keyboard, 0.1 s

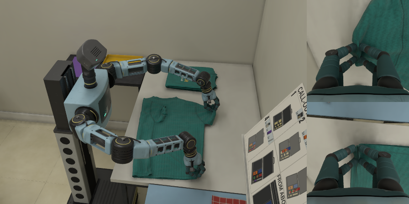R 182 1236 1028, 26 97 -4, -96 26 7, 2, tips 19 -10 129, 19 9 128, -19 8 129, -19 -8 129. L 331 1218 1506, 33 94 -5, -94 34 6, 0, tips 19 8 128, 19 -8 129, -19 -8 129, -19 8 128. Base. Camera 1270, -2 61 79, 100 3 0

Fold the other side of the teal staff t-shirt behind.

R> a1 r1 x2 L> a1 r3 w1 x1
